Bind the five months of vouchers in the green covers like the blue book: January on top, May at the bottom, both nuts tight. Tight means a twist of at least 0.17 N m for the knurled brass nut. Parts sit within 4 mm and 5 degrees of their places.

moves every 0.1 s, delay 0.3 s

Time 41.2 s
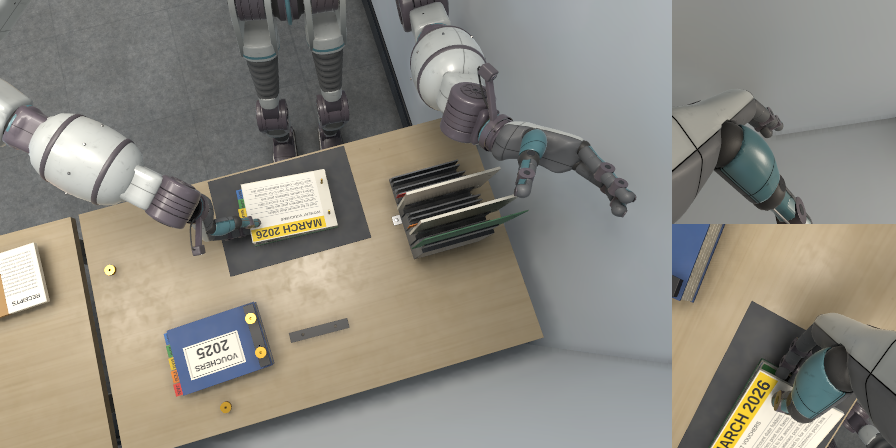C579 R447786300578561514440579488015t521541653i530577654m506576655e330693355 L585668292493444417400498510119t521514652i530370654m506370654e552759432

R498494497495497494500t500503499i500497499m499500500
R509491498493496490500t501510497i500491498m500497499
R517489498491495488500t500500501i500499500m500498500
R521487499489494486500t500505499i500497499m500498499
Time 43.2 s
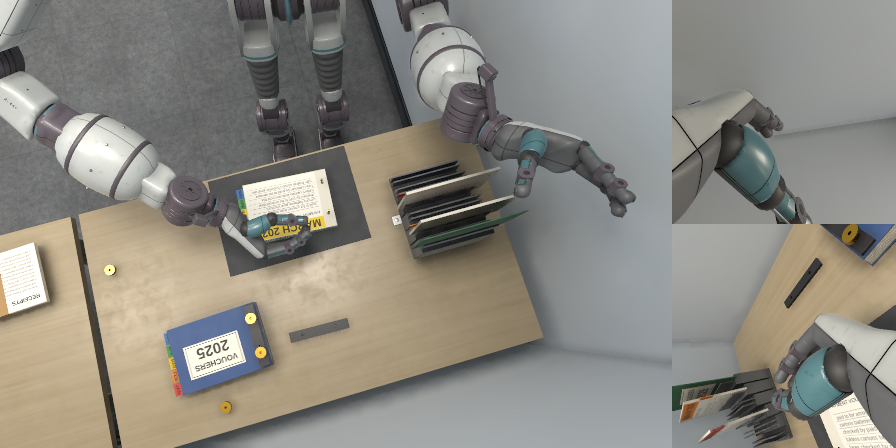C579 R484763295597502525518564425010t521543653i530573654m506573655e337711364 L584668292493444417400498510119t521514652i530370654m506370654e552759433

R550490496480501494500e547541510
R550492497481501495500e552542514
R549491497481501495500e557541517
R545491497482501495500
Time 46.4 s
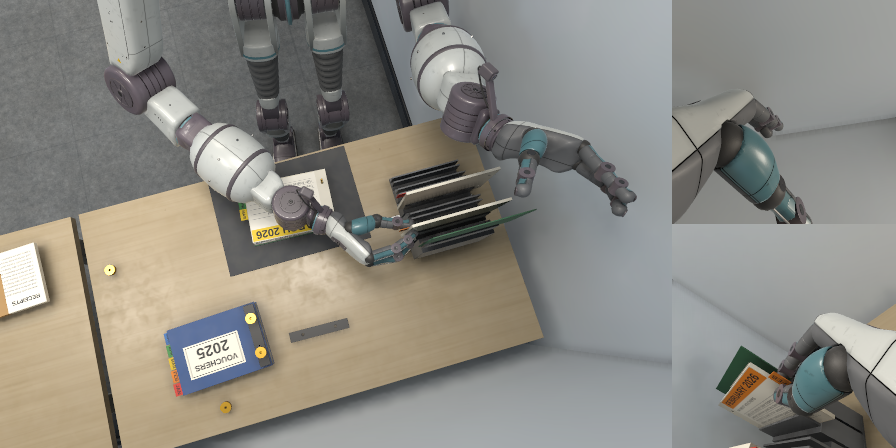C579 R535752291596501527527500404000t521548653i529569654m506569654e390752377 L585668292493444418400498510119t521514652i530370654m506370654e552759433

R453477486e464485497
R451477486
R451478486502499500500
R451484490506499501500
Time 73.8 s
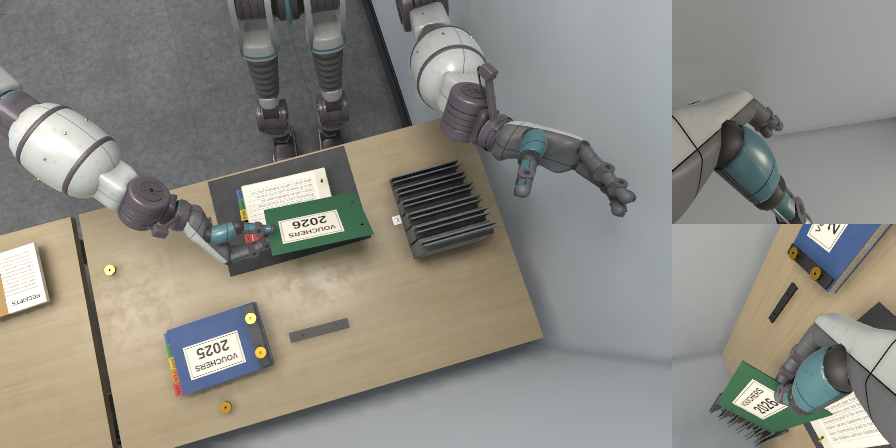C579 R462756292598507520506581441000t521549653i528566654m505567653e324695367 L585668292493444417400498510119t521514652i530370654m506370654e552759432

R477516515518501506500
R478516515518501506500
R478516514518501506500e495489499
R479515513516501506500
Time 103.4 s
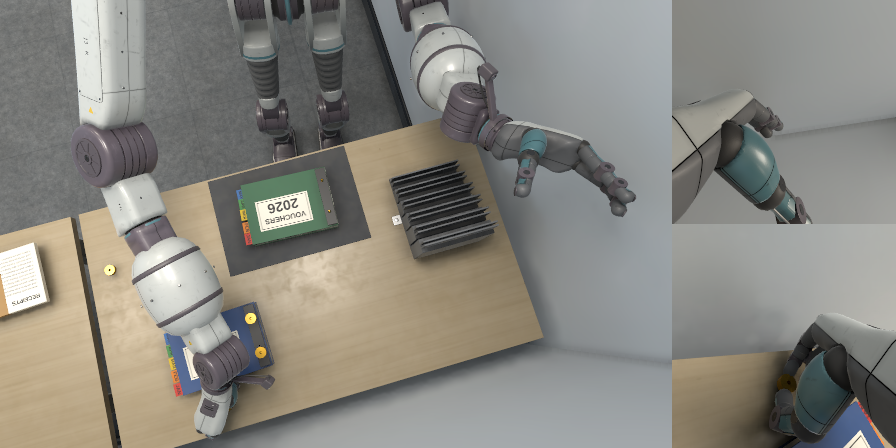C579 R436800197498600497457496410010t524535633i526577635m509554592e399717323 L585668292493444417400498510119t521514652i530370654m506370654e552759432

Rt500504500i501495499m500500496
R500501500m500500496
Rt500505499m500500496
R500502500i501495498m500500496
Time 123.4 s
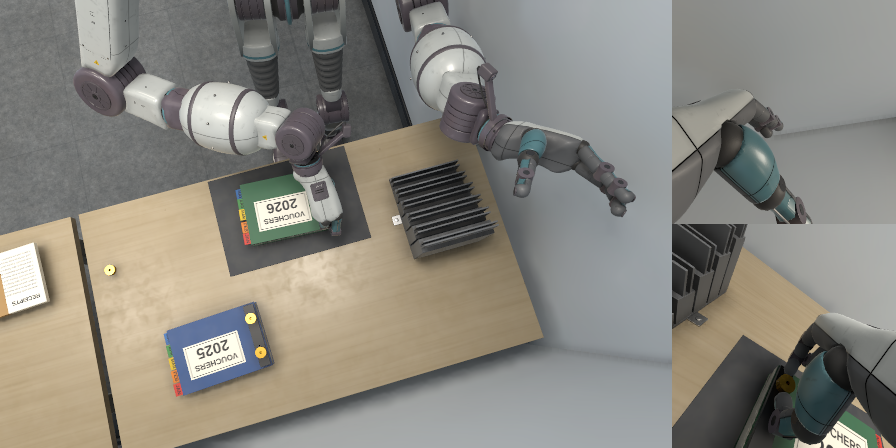C579 R496788309498600496538496407015t524532634i526581636m509555584e376745371 L584668292493444417400498510119t521514652i530370654m506370654e552759432

R500499499502456498500
R501499499502460499500m500500501
R501499498502462499500
R501499498502462499500
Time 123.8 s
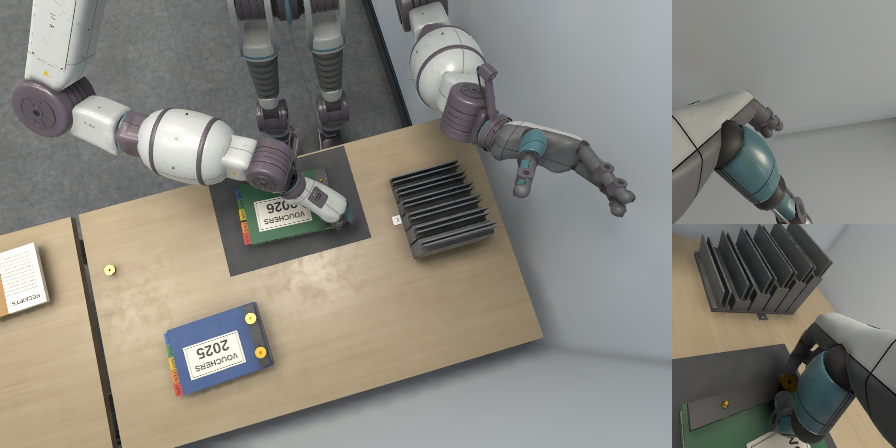C579 R496788309501600497593497463014t524534634i526582636m509554592e361720345 L584668292493444417400498510119t521514652i530370654m506370654e552759432

R501499499502462500500
R502499500502460501500
R502499500502457501500
R503499500502454500500
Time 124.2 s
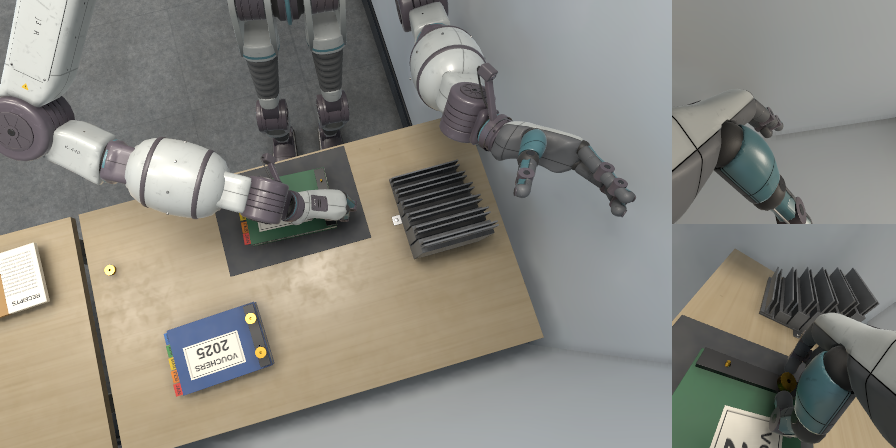C579 R496788308503600498600497510014t524534634i526582636m509554592e363709333 L584668292493444417400498510119t521514652i530370654m506370654e552759432

R503500500502451500500
R503500501501454501500
R502499500500471501500
R501499501
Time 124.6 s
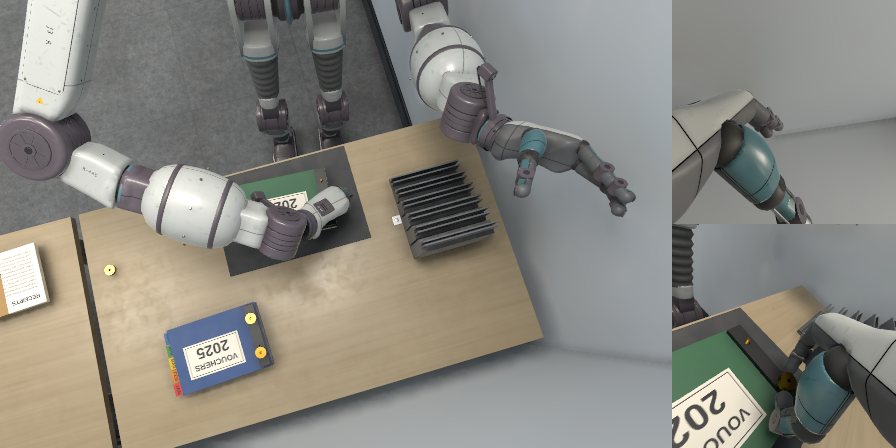C579 R497788309503600502571497570014t524534634i526582636m509554593e381705320 L584668292493444417400498510119t521514652i530370654m506370654e552759432

R499499501501498501500
hold
hold
R501500501500502500500t500502500i500497500
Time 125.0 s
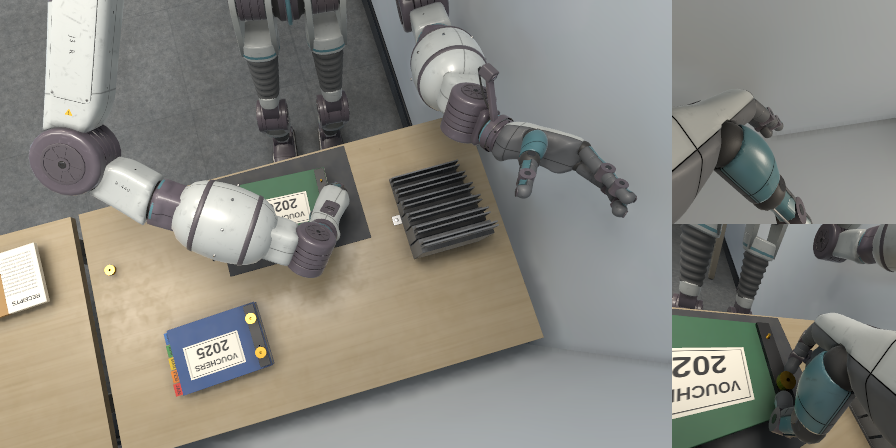C579 R497788309501600503544497590014t524534634i526582636m509554593e389704317 L585668292493444417400498510119t521514652i530370654m506370654e552759432

R501500502500506500500t500505500i500495500
R499500502500517500500e483501506
R498500501500528500500
R498500500500539500500t501500499i501498499
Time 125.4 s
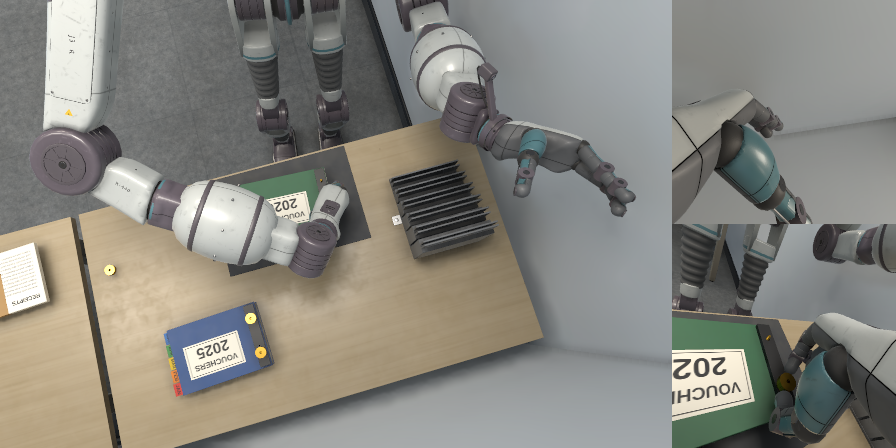C579 R497787309501600503545497589013t524535634i526581636m509554593e388704317 L585668292493444417400498510119t521514652i530370654m506370654e552759432

R499500500500546499500t502506496i502492496m500500497
R499500500500547499500t503513493i503486493m500499496
R499499500499543499500t502515493i502486493e465515532
R499499500499540499500t502514494i502486493m500500496
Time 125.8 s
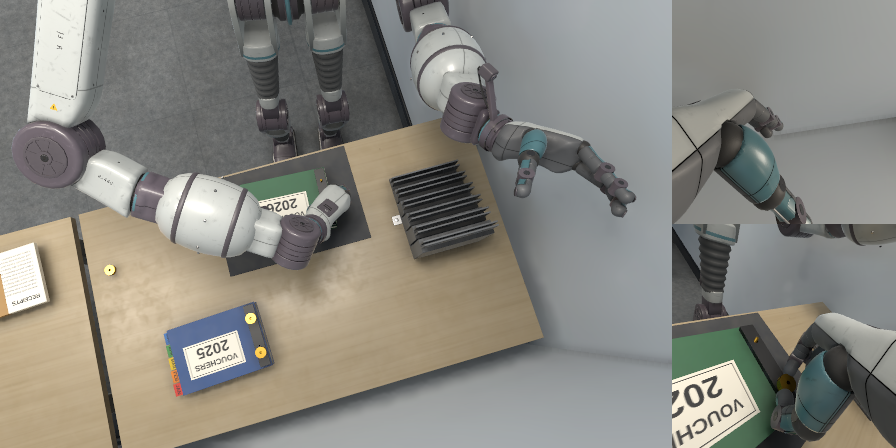C579 R497788309501600503573498568009t523537634i526578636m509554593e379705321 L585668292493444417400498510119t521514652i530370654m506370654e552759433

R499499501499538499500t501512495i502487494m500500496
R499499501499537499500t501510496i502488495m500500496
R500499501499538499500t501509497i502490496m500500496
R500499501499541500500t501507497i502491496m500500496
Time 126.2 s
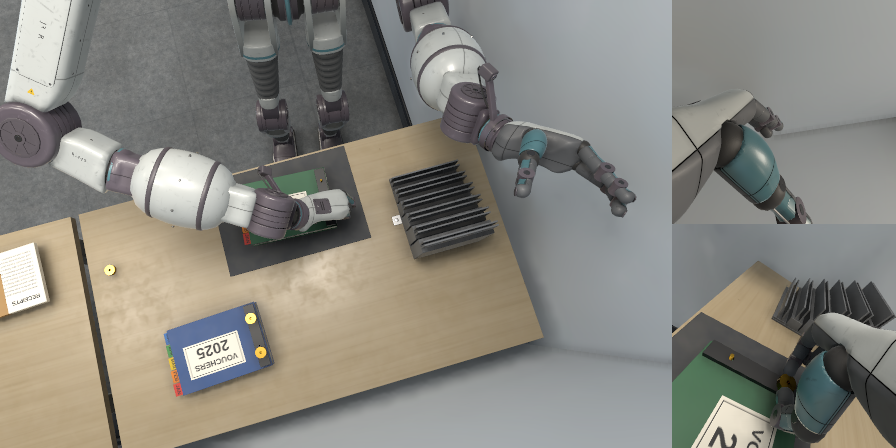C579 R497788309502600501599498513007t524538633i526577635m509554588e365710333 L585668292493444417401498510119t521514652i530370654m506370654e552759433

R500499501499544500500t500506498i501493497m500500496
R500499500498549500500t500505498i501494497
R500499500498553501500t500504499i500495498m500501498
R500499500498556501500i501496498
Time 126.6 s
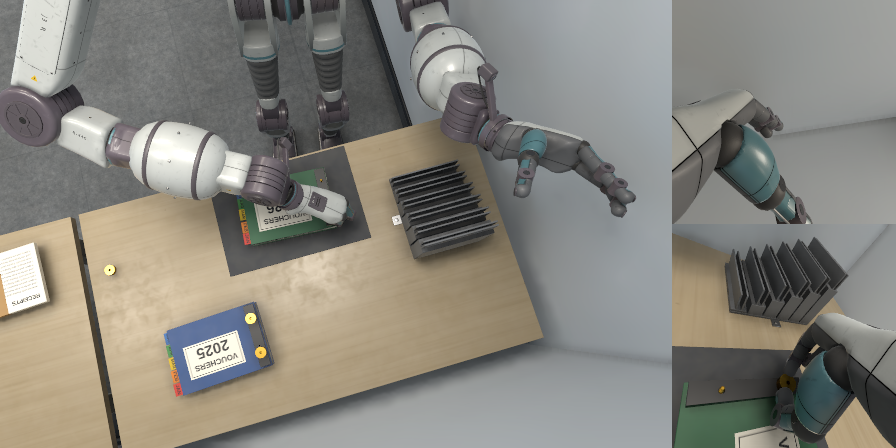C579 R496788309502600500592498460007t524538633i527576635m509554583e361722348 L584668292493444417401498510119t521514652i530370654m506370654e552759433

R500499500499557501500t501503498m500502498e561548548
R500500500499557502500i501497499m500501499
R500500500499557502500t500503499i500498499m500500501e577533534
R500499501499555502500
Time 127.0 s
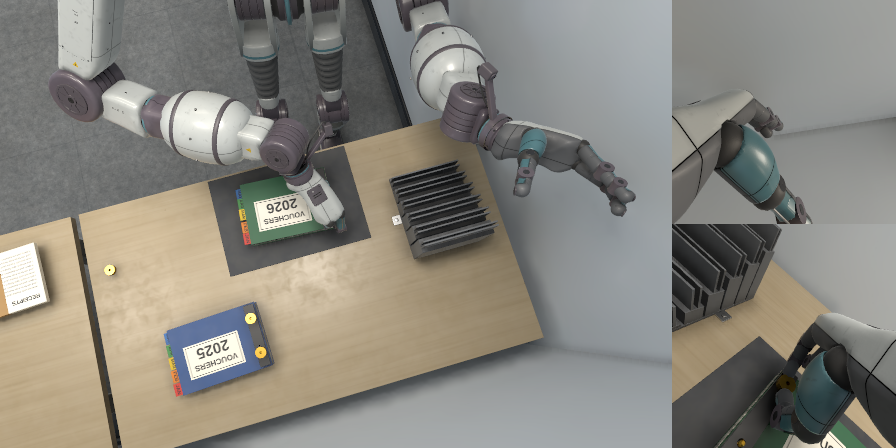C579 R496788309502600499543498410008t524536634i526576635m509555580e374743370 L584668292493444417400498510119t521514652i530370654m506370654e552759433

R500499502499551503500t500504499i500498499e574517522
R500500502499539503500t501502499i501499499
R500500502499521502500t501500500i501500500m500500499
R499500501500500502500
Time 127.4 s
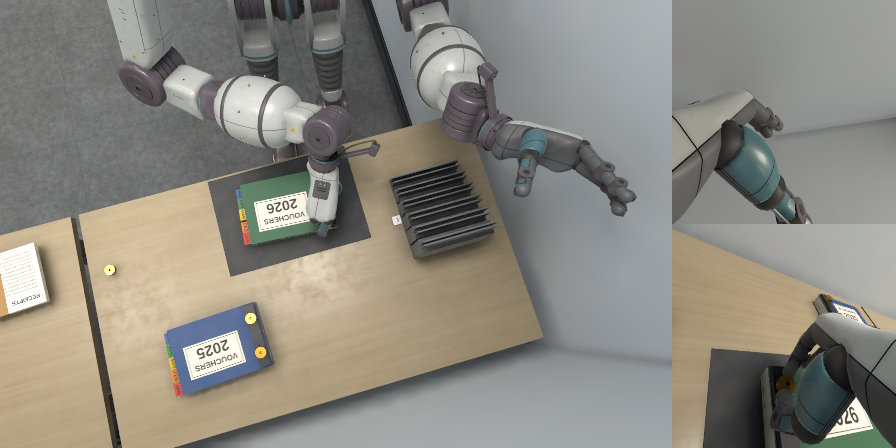C579 R496788310500600498458498409009t523536634i526576635m509555580e409759388 L585668292493444417400498510119t521514652i530370654m506370654e552759432

R498500500500481501500t501499500i499500500
R498500499500465501500t500498500i499501500e449491484
R499500499500453500500t500498500
R500499498500447499500t500496500i500503500e423475470
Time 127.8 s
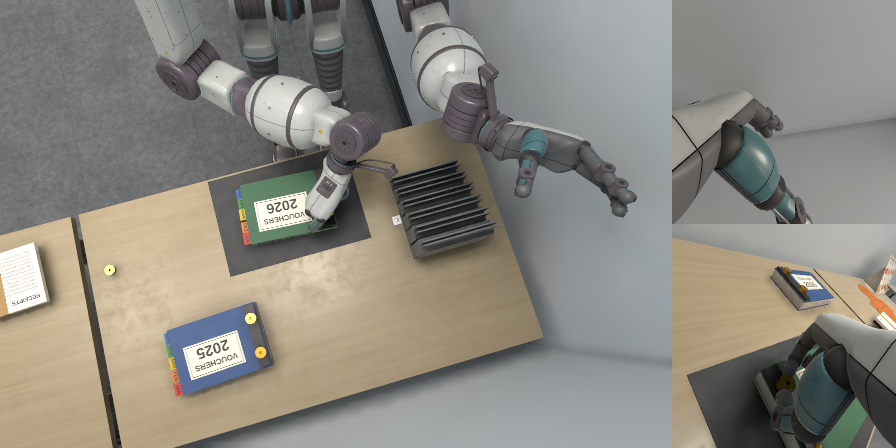C579 R495788310497600498441497420010t524536634i527577636m509555579e413759388 L585668292493444417400498510119t521514652i530370654m506370654e552759432

R500499499501444499500t500498500
R500499499501443498500i500502499e428460460
R500500500501443498500t500502500i500503500m500499505
R500500500501445498500m500499508e446448450
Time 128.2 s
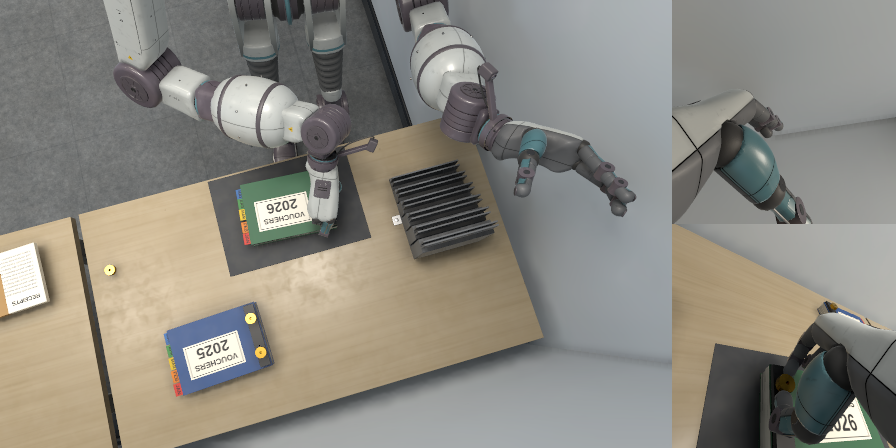C579 R495788309498600496503496400015t524532634i526579636m509555579e385750377 L584668292493444417400498510119t521514652i530370654m506370654e552759432

R500499499502448498500m500499509
R500499498503452498500i499500500m500500508
R501500499503456498500
R501499499502459498500m500501503
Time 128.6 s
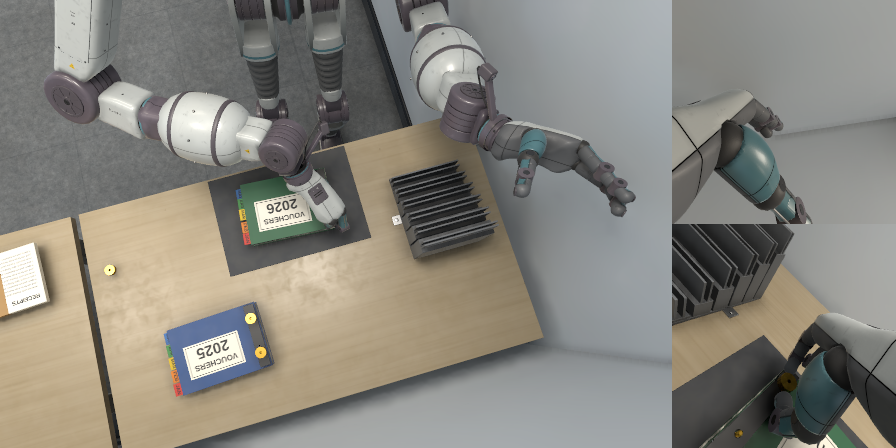C579 R496788309500600496566497425015t524533634i526582635m509554584e367736363 L584668292493444417400498510119t521514652i530370654m506370654e552759432

R500499498502461499500m500501502
R501499498502462499500
R502499499502463499500
R502499500502462500500
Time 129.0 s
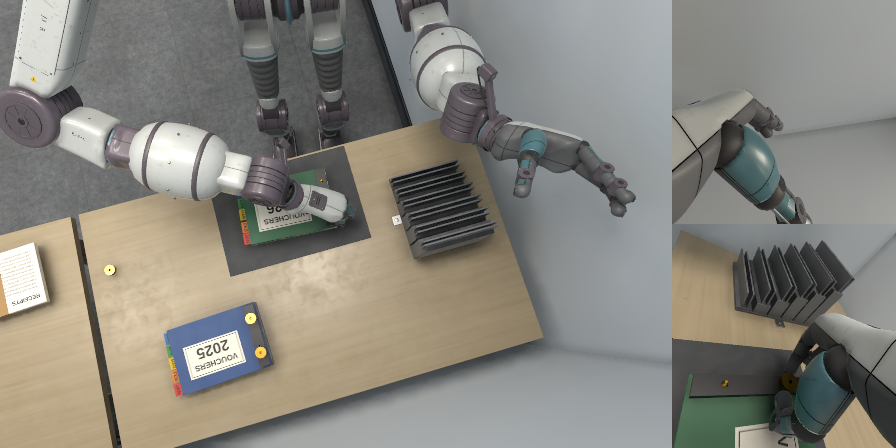C579 R496788309502600498598498479014t524534634i526582636m509554591e361717342 L584668292493444417400498510119t521514652i530370654m506370654e552759432

R501499500502458500500
R502499500502454500500t500501500i500498500
R503499500501451500500t500505500i501495500
R503499500501453500500i500499500
